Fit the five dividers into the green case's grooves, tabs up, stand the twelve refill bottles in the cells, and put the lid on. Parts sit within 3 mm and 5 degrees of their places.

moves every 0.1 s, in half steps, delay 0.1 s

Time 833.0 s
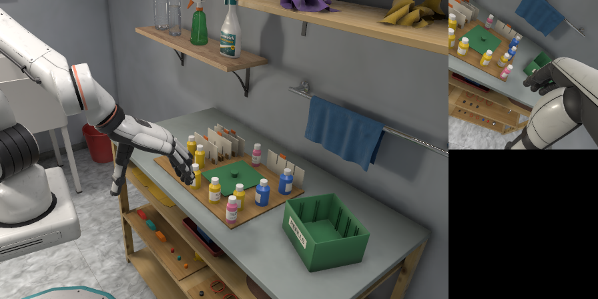C530 R458632435500600500588500547136t521485675i530648677m506649678r482650673l460647646e347539465

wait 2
Ri501500500m501500500r500485502l500497502
Ri503500500m502500500r501441491l502469509
Rm503500500r502416458l509424494
Ri503501500r503429424l511413454
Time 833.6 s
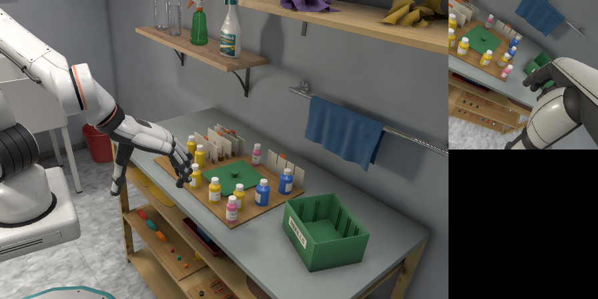C530 R458632435500600500588500547136t521485675i532648677m508649678r483590662l464610655e347539465

Rr501467433l506445432
Rr501494465l502484451
Rr501500492l499502479
Rr501500497l501502495
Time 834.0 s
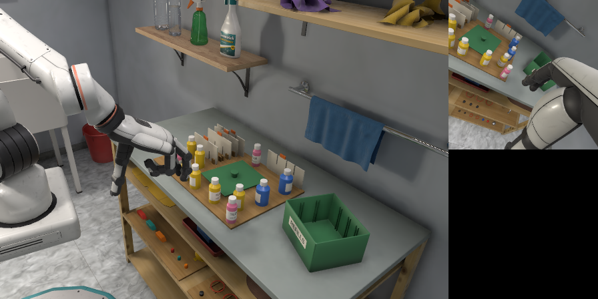C530 R458632435500600500588500547136t521484675i534648677m509649678r485557596l469554590e346539465

Rl501501496 B502497500
Rr500500499 B505490500
Ri500501500 B511481500
Rl500500499 B516472500
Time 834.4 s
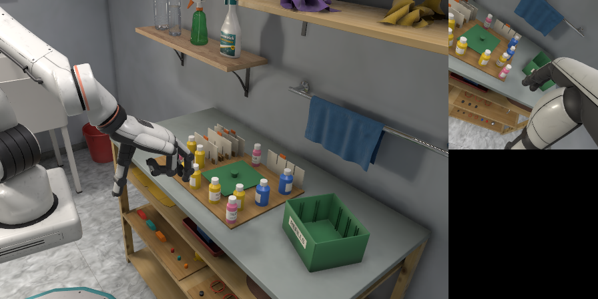C530 R461632433500600500588500547136t521484675i534648677m509649678r486557594l470555586e348539464

B521464500
B525456500
B529450500
B531445500
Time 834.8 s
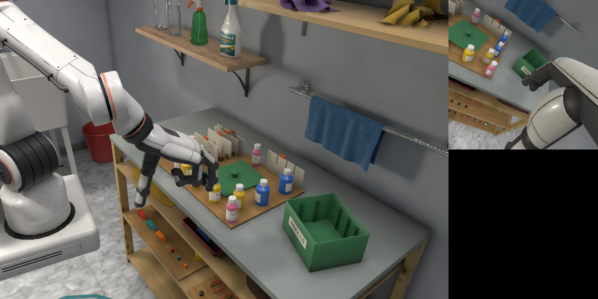C530 R480632421500600500588500547136t521484675i534649677m509649678r486557594l469555585e368539452

B533442500
B533443500
B533442500
B531445500
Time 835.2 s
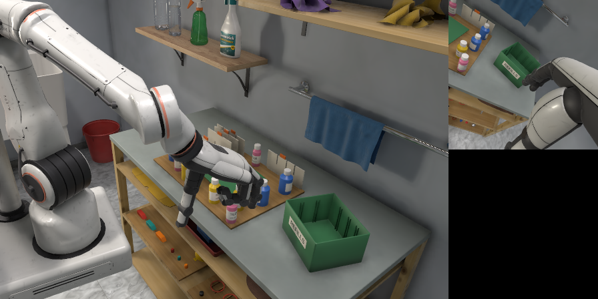C530 R505632406500600500588500547136t521484675i534649677m509649678r486557594l469555585e393539436

B529449500
B527454500
B523461500
B518468500
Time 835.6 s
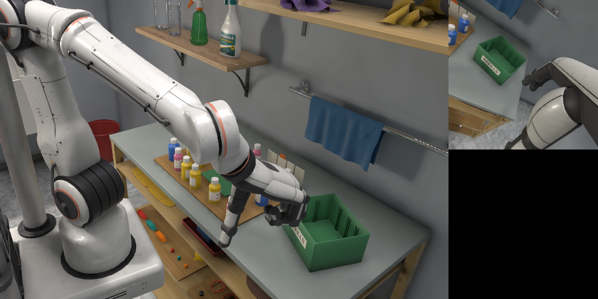C530 R525632393500600500588500547136t521484675i534649677m509649678r486557594l469555585e413539424

B513476500
B508486500
hold
hold
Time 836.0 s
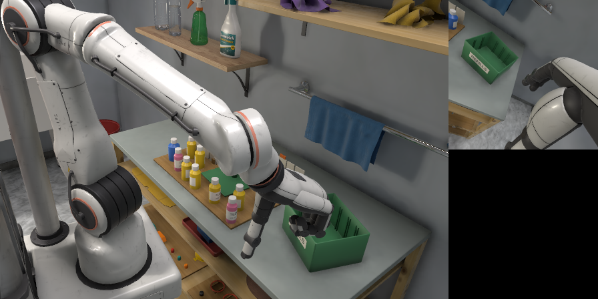C530 R532632389499600500588500547136t521484675i534649677m509649678r486557594l469555585e420539419

hold
hold
hold
R500498500
R500486500e500488500
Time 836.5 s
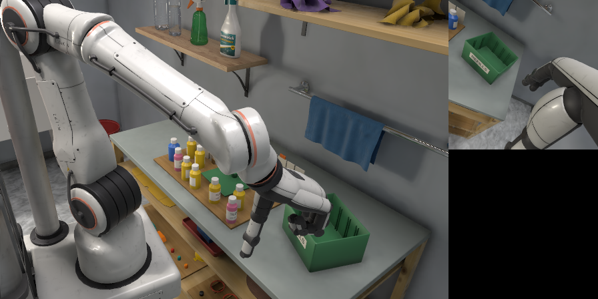C530 R532632389500600500588500547136t521484675i534649677m509649678r486557594l469555585e420539420

R500470500e500470500
R500456500e500458500
R500450500e498456500
R500450500e498458500
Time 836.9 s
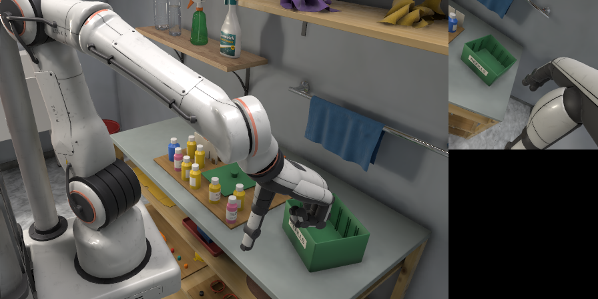C530 R532625389500600500588500547136t521484675i534649677m509649678r486557594l469555585e419532420

R500454500e500458500
R500464500e502458498
R500478500e504464497
R500492500
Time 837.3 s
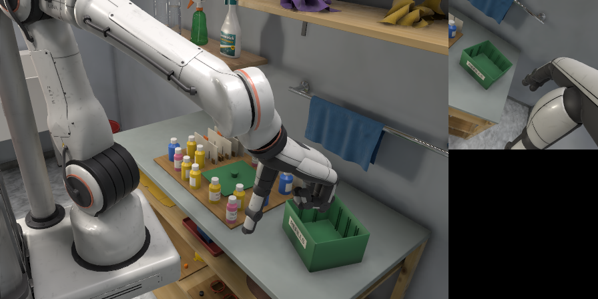C530 R532616389500600500588500547136t521484675i534649677m509649678r486557594l469555585e419525420

hold
hold
hold
hold
